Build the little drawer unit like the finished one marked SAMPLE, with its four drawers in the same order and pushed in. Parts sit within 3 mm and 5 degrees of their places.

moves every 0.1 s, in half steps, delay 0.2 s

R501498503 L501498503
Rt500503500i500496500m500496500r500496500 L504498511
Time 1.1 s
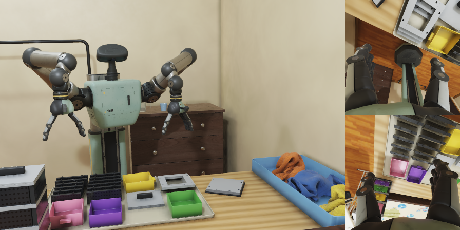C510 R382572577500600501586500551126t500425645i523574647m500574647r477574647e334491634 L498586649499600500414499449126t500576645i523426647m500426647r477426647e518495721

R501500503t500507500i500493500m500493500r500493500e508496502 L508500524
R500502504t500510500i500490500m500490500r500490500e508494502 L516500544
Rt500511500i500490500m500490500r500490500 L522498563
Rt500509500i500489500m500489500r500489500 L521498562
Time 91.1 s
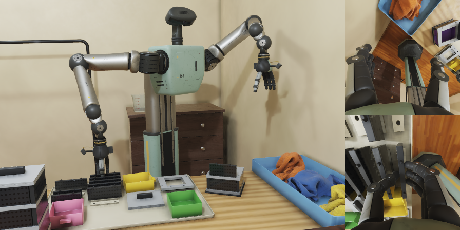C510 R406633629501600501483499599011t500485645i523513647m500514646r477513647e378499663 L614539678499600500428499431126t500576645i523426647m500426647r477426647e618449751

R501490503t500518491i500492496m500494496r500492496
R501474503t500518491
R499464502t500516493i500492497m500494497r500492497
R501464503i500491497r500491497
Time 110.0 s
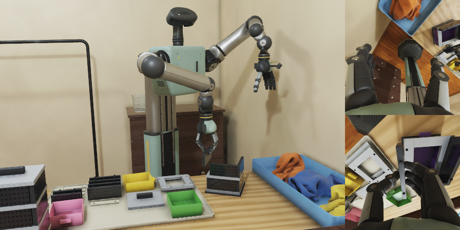C510 R535607624502600500594498466007t500487644i523511646m500511647r477511646e476505590 L615539678499600500428499431126t500576645i523426647m500426647r477426647e618449752

hold
hold
Ri500491497m500489495
R500500500
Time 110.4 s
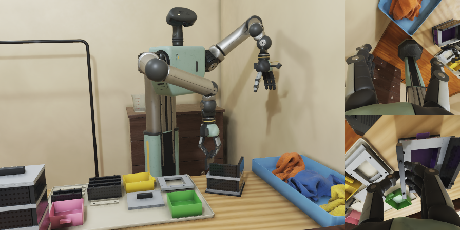C510 R537610624503600499594497465007t500487644i523511646m500511647r477511646e479508590 L614539678499600499428499431126t500576645i523426647m500426647r477426647e618449752

R508508497
R513518497
R508518497
R503514499
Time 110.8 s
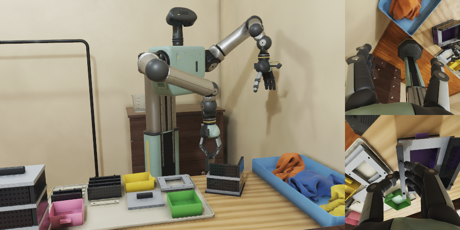C510 R538612624503600499594497466006t500487644i523511647m500511647r477511646e479508590 L614539678499600499428499431126t500576645i523426647m500426647r477426647e618449752

R499512502
R496510503
R497506501
hold
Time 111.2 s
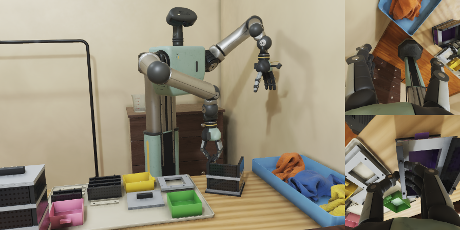C510 R539616624503600499594497466007t500487644i523511647m500511647r477511646e480511591 L615539678499600500428499431126t500576645i523426647m500426647r477426647e618449752

R499500502
hold
Rt500512495i500493498m500492497r500493498
Rt500504498i500498499m500497499r500498499
R497498501t500499500i500501500m500501500r500501500
hold
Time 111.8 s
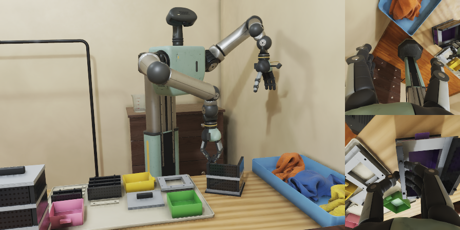C510 R539616624503600499594497465007t500487644i523511647m500511647r477511646e480511591 L615539678499600499428499431126t500576645i523426647m500426647r477426647e618449752

Ri500501500m500501500r500501500
R499498502t500499500i500501500m500501500r500501500
Rt500497500i500503500m500503500r500503500
Rt500493500i500508500m500508500r500507500
Rt500492500i500507500m500507500
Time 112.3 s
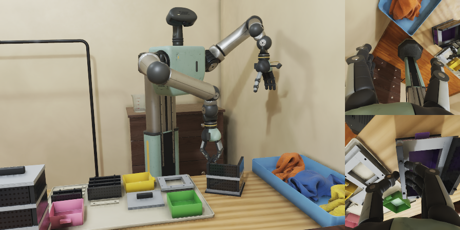C510 R539616624503600499594497466011t500484644i523513647m500513647r477513647e480511591 L615539678499600500428499431126t500576645i523426647m500426647r477426647e618449752

Rt500495500
R499496502t500499501i500501500m500501500r500501500
R497484501t500498501i500503500m500503500r500503500
R496468500r500503500e501474498
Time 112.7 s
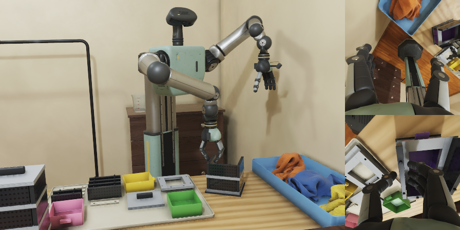C510 R539616624503600499594497466024t500478644i523519647m500519647r477519647e480511591 L615539678499600499428499431126t500576645i523426647m500426647r477426647e618449752

R488460492500494500500t500498500e487470496
R480462481500486500500
R476470477500476500500
R474476476500468500500
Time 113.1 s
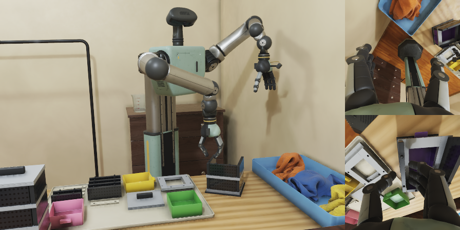C510 R538609622503600499595497469028t500477645i523522647m500522647r477522647e479507590 L615539678499600499428499431126t500576645i523426647m500426647r477426647e618449752

R477478475500464500500
R477478475499462502500
R476482477499462502500
R476486477500462500500
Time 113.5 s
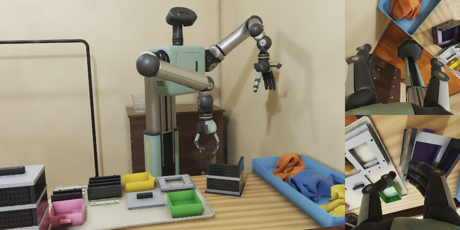C510 R533604617503600500600497492029t500476645i523522647m500522647r477522647e470503589 L614539678499600500428499431126t500576645i523426647m500426647r477426647e618449752

R476492477502462501500e471486499
R475496474499462502500
R473502473499464502500
R473508473500464500500
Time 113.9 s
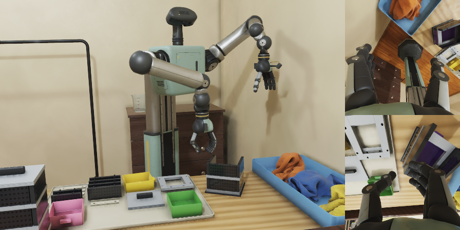C510 R528602611503600501598497521029t500476645i523522647m500522647r477522647e463500589 L614539678499600499428499431126t500576645i523426647m500426647r477426647e618449752

R473510473500462500500
R473510473499462502500
R475508474499462502500
R475508474498462499500
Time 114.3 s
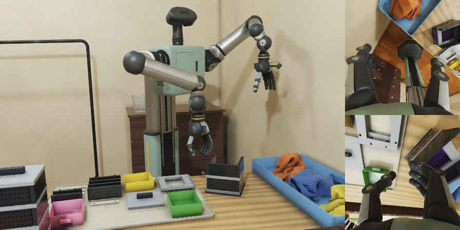C510 R522604605502600502588497547029t500476645i523522647m500522647r477522647e457500589 L614539678499600500428499431126t500576645i523426647m500426647r477426647e618449752

R474512476498462499500
R474514476500462500500e487496503
R476516477500462500500
R478518478498464499500
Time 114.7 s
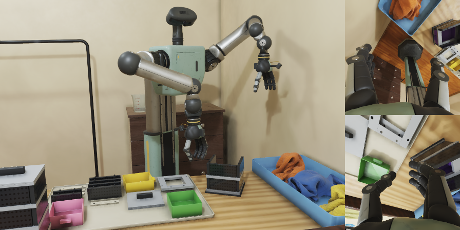C510 R517606600502600502574498567029t500476645i523522647m500522647r477522647e451500590 L614539678499600500428499431126t500576645i523426647m500426647r477426647e618449752

R477522479497464501500
R479522479499462502500
R480522481500462500500
R480524481498462499500
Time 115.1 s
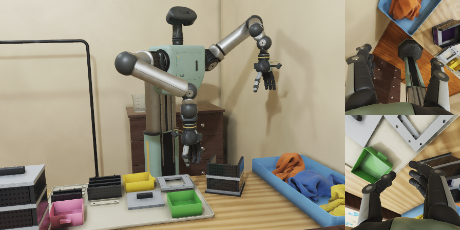C510 R512611594501600502549498587029t500476645i523522647m500522647r477522647e448501590 L614539678499600500428499431126t500576645i523426647m500426647r477426647e619449752

R479524480498462499500
R479524479498462499500e492518503
R479524480500462500500e495520502
R480524481500462500500
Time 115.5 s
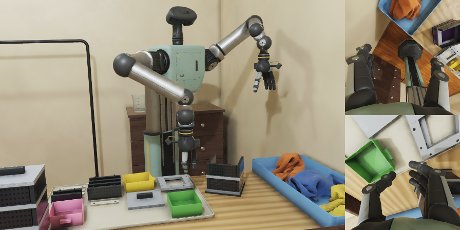C510 R508617589501600502522498597029t500476645i523522647m500522647r477522647e446502591 L614539678499600500428499431126t500576645i523426647m500426647r477426647e619449752

R481524479498462499500
R480524481498464499500
R477528479498472499500
R478532478498482499500e496526503
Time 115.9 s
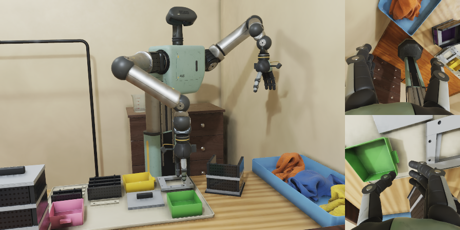C510 R504622584501600502494498600029t500476645i523522647m500522647r477522647e444505591 L614539678499600500428499431126t500576645i523426647m500426647r477426647e618449752

R485534486500492500500
R491534496
R498520499
R499506502498500499500
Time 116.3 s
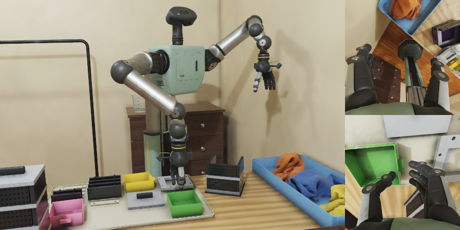C510 R500630580500600502483498598029t500476645i523522647m500522647r477522647e443509592 L614539678499600500428499431126t500576645i523426647m500426647r477426647e618449752

hold
hold
R500506500
R503516499499500502500
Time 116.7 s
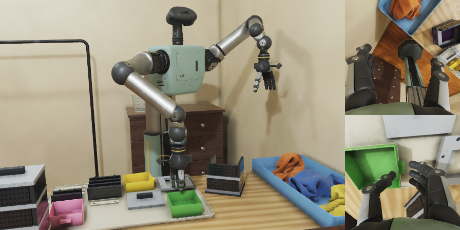C510 R500632580501600502482499598029t500476645i523522647m500522647r477522647e444511592 L614539678499600500428499431126t500576645i523426647m500426647r477426647e618449752

R503526499
R503528499497500501500
R499524502
R499518502t500502500i500497500m500497500r500498500
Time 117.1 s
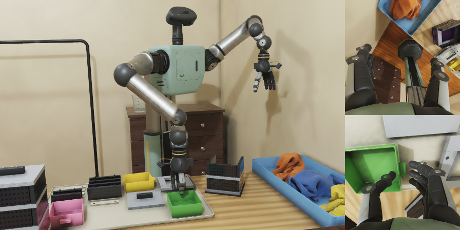C510 R500636579500600501482499598029t500476645i523522647m500522647r477522647e446512592 L614539678499600500428499431126t500576645i523426647m500426647r477426647e618449752

R499510502t500505500i500494500m500494500r500494500
R498504504r500495500
Rt500505500i500494500m500494500r500495500
R501498503t500505500i500494500m500494500r500495500
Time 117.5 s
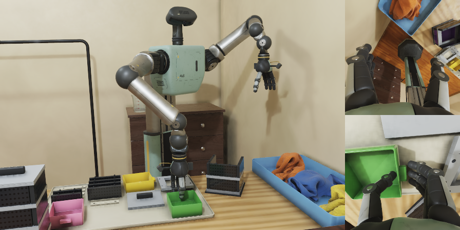C510 R500640579500600500482500598023t500478645i523519647m500519647r477520647e448515592 L614539678499600500428499431126t500576645i523426647m500426647r477426647e618449752

Rt500505500r500495500
Rt500504499i500497499m500497499r500498500
R499496502t500514494i500493497m500493497r500495498
R499484502t500521490i500490495m500489495r500491496
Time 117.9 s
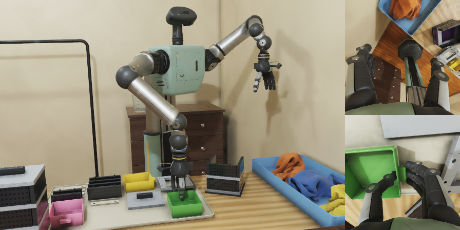C510 R500640579500600500482500598016t500481646i523515647m500515648r477515647e448515592 L614539678499600500428499431126t500576645i523426647m500426647r477426647e618449752

R499468502t500519491i500491496m500490496r500492496
R499462502i500490497m500489496r500492497
R501466503t500519492r500492497
R501478503t500520491i500490497m500489496r500491497
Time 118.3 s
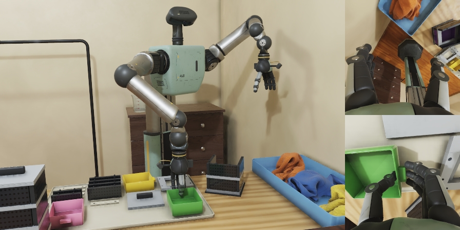C510 R500636579500600500483500598014t500483645i523513646m500514647r477514646e447513592 L614539678499600500428499431126t500576645i523426647m500426647r477426647e618449752

R499490502i500490496
hold
hold
R504480506t500519491r500492497
